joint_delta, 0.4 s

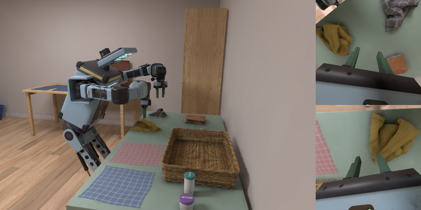R joints 117 31 -90 112 -88 91 -110, 436 -104 134, -1 -1 -100, -18 98 -1, 42. L joints 130 36 -94 98 103 -93 19, 506 167 220, 0 0 -100, 68 74 0, 48. Torso joints 420. Base. Camera 786 -1638 622, -16 95 -25, 99 17 1

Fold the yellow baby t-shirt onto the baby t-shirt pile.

R443480453480428446505500 L462485488510466533483491 T502
